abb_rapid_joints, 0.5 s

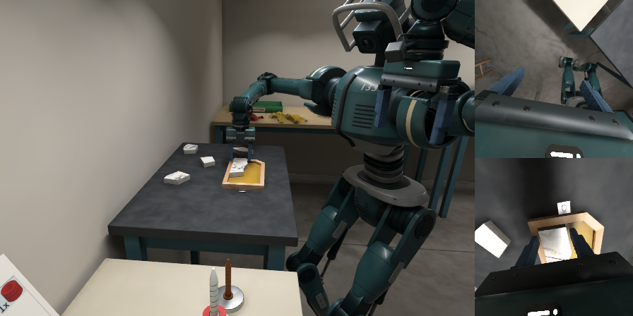R joints 90 78 -101 125 -96 81 -19, 347 -322 36, 0 0 -100, -92 40 0, 60. L joints 151 75 -111 119 -57 115 -131, 292 334 308, 0 0 -100, 0 -100 0, 110. Torso joints 402. Base. Camera 784 723 444, -35 -87 -34, -93 37 1
T_ROB_R: MoveAbsJ [90.2,78.0,-101.2,125.2,-96.2,81.0,-18.7], vmax, fine, tool0;
T_ROB_R: g_MoveTo 60.3;
T_ROB_L: MoveAbsJ [150.9,75.3,-110.8,119.4,-56.8,115.1,-131.0], vmax, fine, tool0;
T_ROB_L: g_MoveTo 110.0;
Set_torso [401.9];
Set_base [0.0,0.0,0.0];

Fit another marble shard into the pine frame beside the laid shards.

T_ROB_R: MoveAbsJ [92.8,80.1,-97.6,117.1,-91.7,85.4,-41.5], vmax, fine, tool0;
T_ROB_R: g_MoveTo 101.4;
Set_base [-0.2,0.1,0.0];
